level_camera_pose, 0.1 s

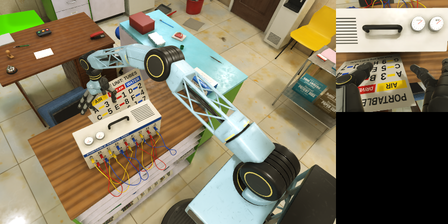R -277 1016 780, 11 98 -18, -86 1 -51, 100, tips 0 -63 176, 30 124 157, 0 60 178, -30 125 157. Base. Camera 1303, 8 80 59, 100 -9 0
R431754445511598482414501449100t500500500i500500500m500500500r500500500 B500500500

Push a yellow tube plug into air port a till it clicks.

R431764445512598483415501448100
